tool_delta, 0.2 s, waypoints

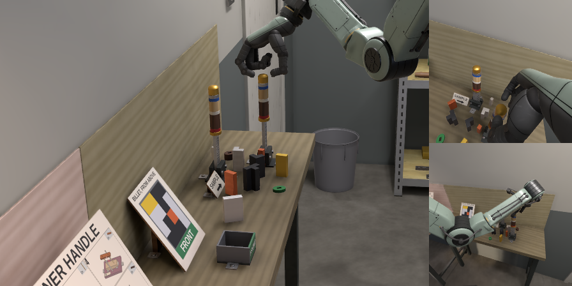R 100 508 1793, -6 93 -37, -96 5 28, 24, tips 22 25 129, 23 84 131, 8 52 89, -13 49 80. Camera 748, -2 36 93, 100 5 0

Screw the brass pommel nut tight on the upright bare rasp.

R497500507499500495494t500504500i501495500m500500500r500500500
